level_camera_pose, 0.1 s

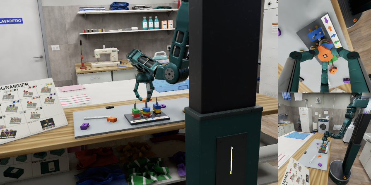R 18 345 1294, 0 100 -1, -68 0 -73, 37, tips 0 -26 151, 25 14 152, -23 13 152. Base. Camera 473, -1 23 97, 100 5 0
R505586573500600499432500427037t500500500i500500500m500500500 B500500500

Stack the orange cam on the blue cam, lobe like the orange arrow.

R504589573500600499432500427022t501514494i478485488m520493491
